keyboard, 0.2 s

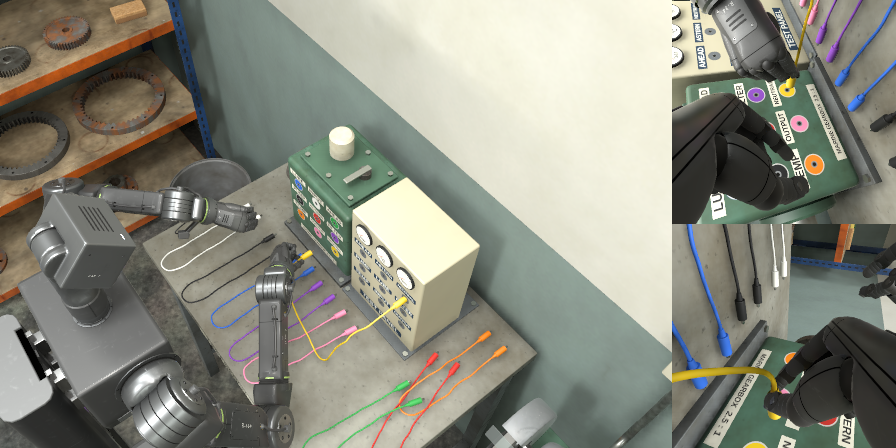R -109 1368 879, 62 63 47, -61 0 79, 0, tips 13 31 104, 13 47 105, 5 38 54, -9 35 48, -18 35 43. L -231 1309 962, 38 67 64, -86 0 51, 8, tips 13 -24 105, 13 -54 105, 5 -36 62, -8 -34 56, -18 -32 50. Base. Camera 1464, -1 81 59, 100 1 0

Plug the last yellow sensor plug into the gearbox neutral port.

R> d18 f5 w2 L> x1
